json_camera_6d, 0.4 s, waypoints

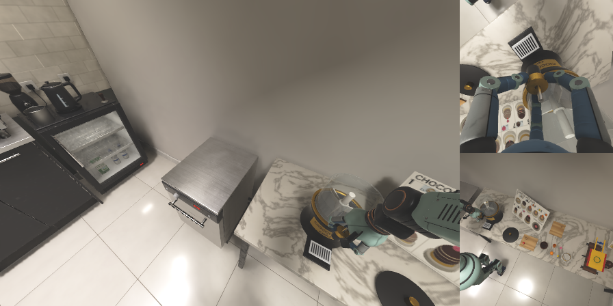R 371 262 505, 1 59 81, 3 -81 59, 29, tips 0 -23 144, 19 12 145, -19 11 145. Base. Camera 744, 0 -74 -68
{"arm": {"position": [0.371, 0.262, 0.505], "rotation": [-0.999, -0.023, 0.028, 0.035, -0.809, 0.587], "gripper": 0.029, "thumb": [0.000, -0.023, 0.144], "index": [0.019, 0.012, 0.145], "middle": [-0.019, 0.011, 0.145]}, "base": [0.000, 0.000, 0.000]}

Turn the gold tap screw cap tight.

{"arm": {"position": [0.371, 0.262, 0.504], "rotation": [-0.981, -0.132, 0.143, 0.191, -0.799, 0.570], "gripper": 0.014, "thumb": [0.000, 0.003, 0.130], "index": [-0.013, -0.008, 0.119], "middle": [0.013, -0.008, 0.119]}, "base": [0.000, 0.000, 0.000]}
